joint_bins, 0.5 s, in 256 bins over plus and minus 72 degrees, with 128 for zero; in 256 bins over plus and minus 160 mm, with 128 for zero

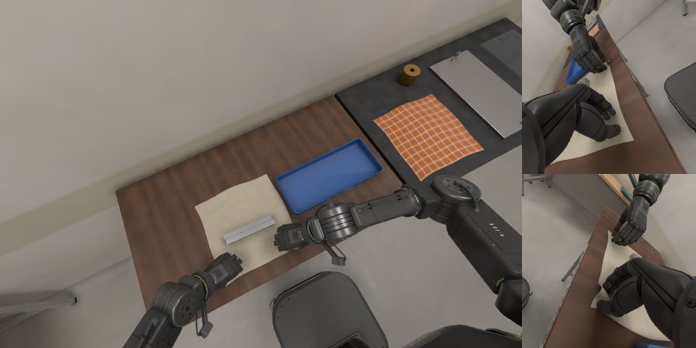R joints 52 29 -74 119 54 -65 8, 376 43 12, 0 0 -100, 27 96 0, 20, tips 12 21 105, 18 55 105, 3 53 105, -10 53 102, -23 55 92. L joints 84 77 -108 123 100 -39 -43, 378 221 14, 0 -1 -100, -25 97 -1, 16, tips 13 -24 104, 18 -53 105, 4 -53 105, -11 -53 102, -24 -55 92. Torso joints 674. Base. Camera 331 117 720, 36 -12 -92, -43 -90 -5

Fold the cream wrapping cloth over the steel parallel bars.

128 126 128 127 128 128 128 11 128 133 128 128 123 128 128 122 128 128 121 128 128 121 128 128 126 128 128 126 129 130 0 128 123 128 128 135 128 128 134 128 128 134 128 129 135 128 128 128 128 128
